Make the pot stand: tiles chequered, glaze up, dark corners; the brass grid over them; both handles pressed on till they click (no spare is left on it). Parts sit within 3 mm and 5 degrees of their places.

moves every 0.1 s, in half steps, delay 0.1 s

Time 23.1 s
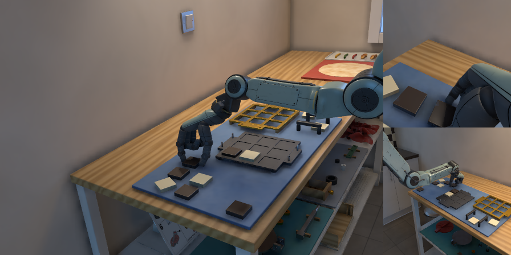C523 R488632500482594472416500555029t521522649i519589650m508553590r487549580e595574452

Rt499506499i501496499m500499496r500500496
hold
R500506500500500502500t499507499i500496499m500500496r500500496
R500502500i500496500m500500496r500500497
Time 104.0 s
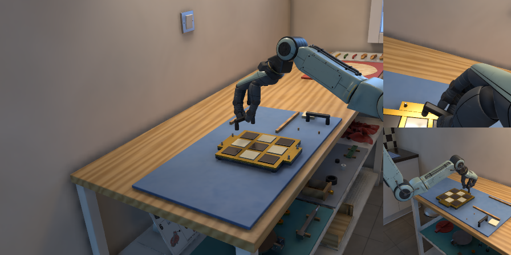C523 R531612528480597484440500580008t520542648i531569650m508569650r487551568e614581450

R447510492500466502500
R454514493500472500500
R464516495500480500500
R479514496500488502500
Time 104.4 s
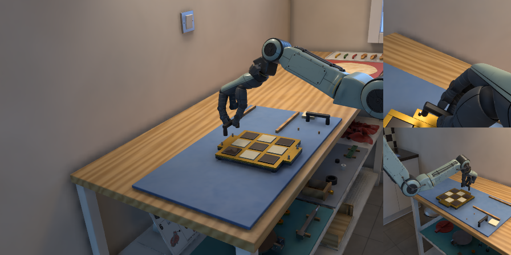C523 R520614526484597480421500562008t520542648i531569650m508569650r487551568e608577457

R493506497500494502500
hold
hold
hold
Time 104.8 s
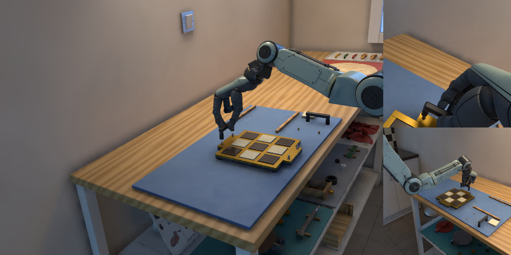C523 R517616526485597479418500557008t520542648i531569650m508569650r487551568e606576458

R500506500500502500500
R500510500
R500512500
R500512500502502498500
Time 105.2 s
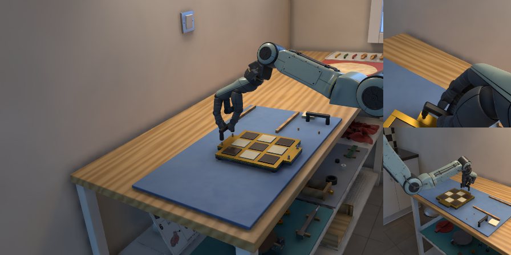C523 R517617526485597479418500557008t520542648i531569650m508569650r487551568e607576458

R500510500
R500510500
R500512500
R500512500
